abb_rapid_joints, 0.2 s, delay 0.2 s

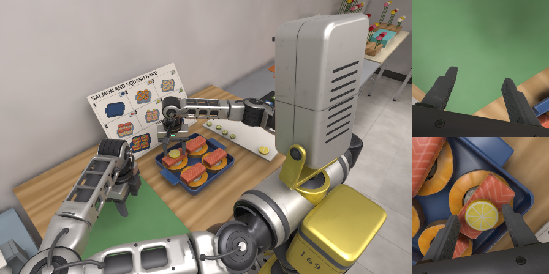R joints 85 -3 -80 56 -100 96 93, 515 46 71, 0 -1 -100, 57 82 0, 58. L joints 121 69 -114 117 -78 89 86, 376 300 122, 0 0 -100, 64 -77 0, 62. Torso joints 399. Base. Camera -89 412 755, 57 -50 -65, -64 -77 3
T_ROB_R: MoveAbsJ [85.3,-3.2,-79.7,55.8,-100.2,96.2,93.0], vmax, fine, tool0;
T_ROB_R: g_MoveTo 58.3;
T_ROB_L: MoveAbsJ [121.0,68.8,-114.5,117.1,-78.3,89.3,85.8], vmax, fine, tool0;
T_ROB_L: g_MoveTo 61.8;
Set_torso [399.0];
Set_base [0.0,0.0,0.0];

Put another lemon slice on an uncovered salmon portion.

T_ROB_R: MoveAbsJ [85.6,12.0,-77.2,78.7,-97.1,100.9,100.6], vmax, fine, tool0;
